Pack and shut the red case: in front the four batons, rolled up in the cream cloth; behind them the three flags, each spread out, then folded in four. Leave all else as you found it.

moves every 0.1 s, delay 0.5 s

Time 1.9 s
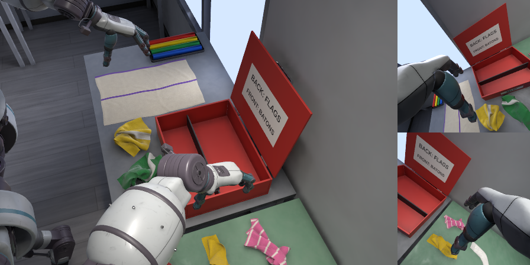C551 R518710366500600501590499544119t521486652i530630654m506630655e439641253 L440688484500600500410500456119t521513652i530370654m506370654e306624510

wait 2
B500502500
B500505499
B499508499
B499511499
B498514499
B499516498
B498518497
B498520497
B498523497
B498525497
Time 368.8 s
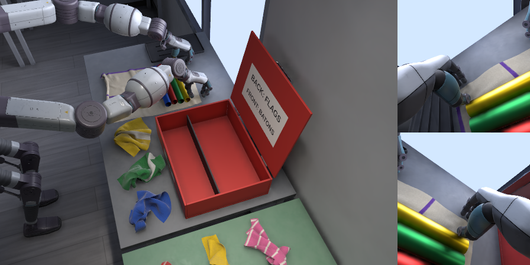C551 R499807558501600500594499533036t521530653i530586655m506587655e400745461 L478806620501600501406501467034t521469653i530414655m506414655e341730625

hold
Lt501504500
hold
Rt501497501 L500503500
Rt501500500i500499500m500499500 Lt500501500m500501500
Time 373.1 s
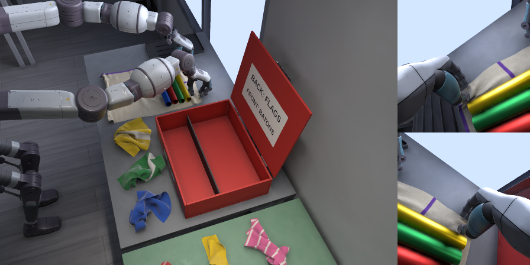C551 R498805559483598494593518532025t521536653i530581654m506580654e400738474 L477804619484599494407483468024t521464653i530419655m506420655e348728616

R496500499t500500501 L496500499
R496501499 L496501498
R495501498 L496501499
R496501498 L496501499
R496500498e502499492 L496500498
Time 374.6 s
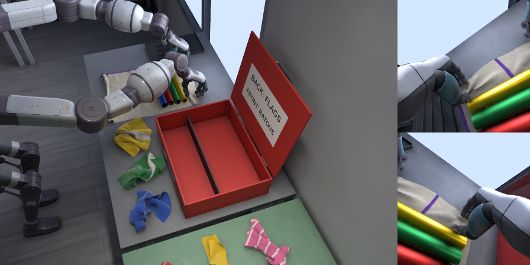C551 R494804557487599496594513533032t521532653i530584654m506584654e401741463 L473803617488599496406487468031t521468653i530416655m506416655e342727624

R506504502502500496500 L505504502502500496500
R506503502501500496500 L505504502502500496500
R505502502501500496500 L505503502501500496500
R504502502501500497500 L504503501501500496500
R502502501501500498500
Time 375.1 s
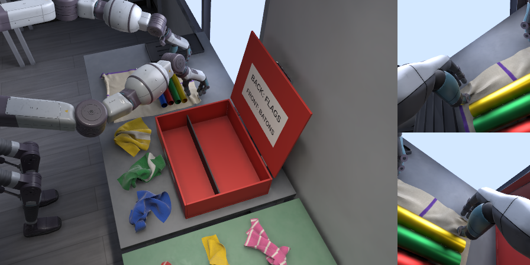C551 R496803558495600498594505533037t521530653i530587654m506587654e401742461 L475802618495600498406495467036t521470653i530414655m506414655e340727626

L501501500
R500500500
hold
hold
hold
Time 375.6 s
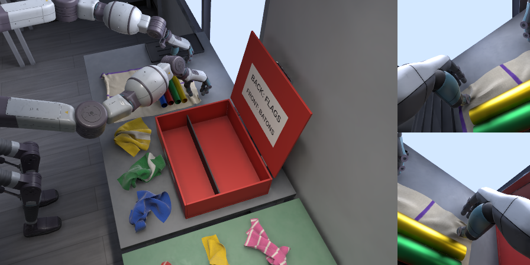C551 R499804559501600500594499533038t521529653i530587654m506587654e400744460 L478804619502600501406502467037t521471653i530413655m506413655e340728626

R498501499 L499501499
R497502499 L497502499
R496503498 L496502499
R496502499 L496502499
R498503499500500499500 L498503499
R499503499 L499504500
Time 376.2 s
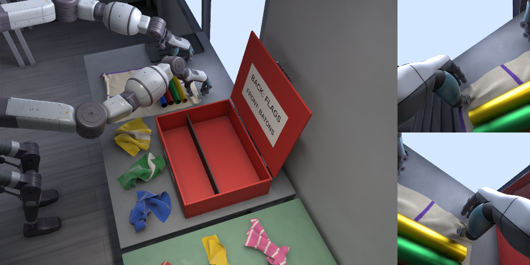C551 R499805559502600500594498533038t521529653i530587654m506587654e400744460 L478804619502600501406502467037t521471653i530413655m506413655e340728626

R500504500 L500504500
R500504500 L500503500
R500504500 L500503500500500499500
R500504500 L500503500
L500504500
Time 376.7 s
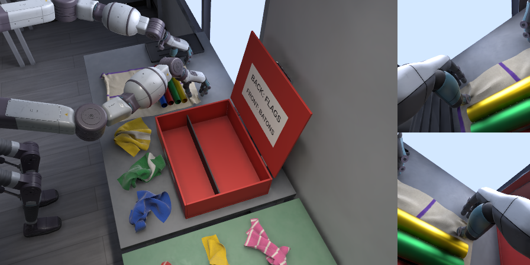C551 R497806558503600500594498533038t521529653i530587654m506587654e400745458 L476805619502600501406502467037t521471653i530413655m506413655e339729627

hold
Rt501499500 Lt501501500
hold
hold
hold
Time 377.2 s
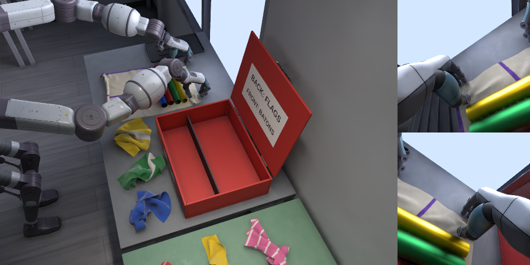C551 R497807558502600500594498533038t521529653i530587654m506587654e400746459 L476806619503600501406503467037t521471653i530413655m506413655e339730627

hold
R501503500t501500500i500499500m500498500 L500503500t501500501i500501500m500501500
R500503500t501502500m500499500 Lt501498500i500503500
Rt501508499i500495499m500498499 Lt501493499i500506499m500503499
R499503500t502517497i500490498m500495499 L499503500t502486497i500510498m500506499
Rt502519495i500489497m500494498 Lt502484496i500510497m500506498
R499502500t502522493i500486496m500491497 L499502500t502479494i500513496m500508498
Rt501516495i500489497m500493498 L499501500t501483495i500511497m500507498
R499500499m500495499 L498500500t501490497
R499500499i500495499m500496500 Lt500495499m500504499
R499500499t500504499i500495499 L499500500t500498500i500504500m500502501
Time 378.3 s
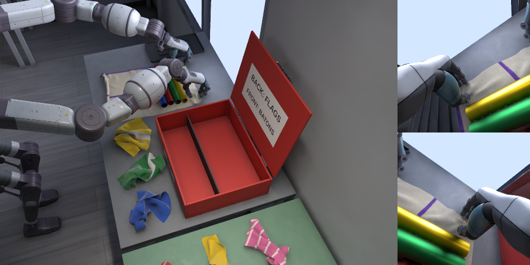C551 R497807558502600500594498533021t522540651i530580653m506583654e400746458 L476806618502600501406503467021t522462652i530422653m506418654e338730628

R499500499t500501501i500497500m500498501 L499500499t500500501i500503500
R499500499t500499501i500498500 Lm500501501
R498500499t500499501i500498500m500499501 L498500500t499501501i500501500
Rt500498502i500498501 Lt499502502i500500501m500500501
Rt500496502i500500501m500500501 Lt499504502i500499501
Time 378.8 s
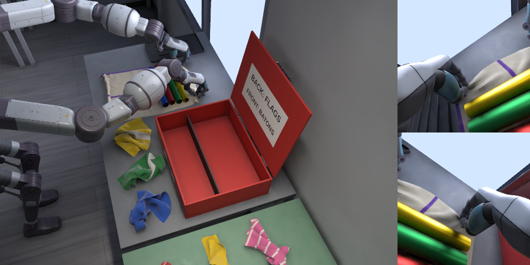C551 R496807558503600500594497533000t523556647i530570651m506574651e400747457 L475807618503600501406503467000t523448648i530430651m506427651e338730628

Rt500495502i500501501 L500500499t499504502
R499501500t500495502 Lt500504501i500499501
Rt500495502i500502501 Lt500504501i500499501
Ri500503501m500500501 Li500499501
Rt500496501 Lt500503501
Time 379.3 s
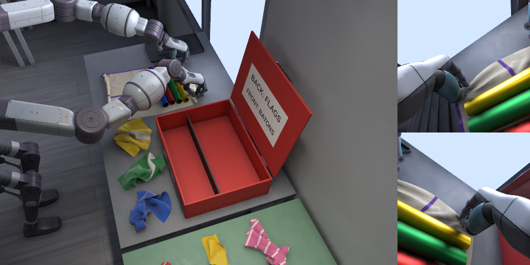C551 R496807557503600500594497533000t522553650i530570653m506572653e400747456 L475807618503600501406503467001t522450651i530431653m506427653e337730629

Li500499500m500500501
Lt500503501
Rt499497501
hold
R500501500t500498501 L500501500
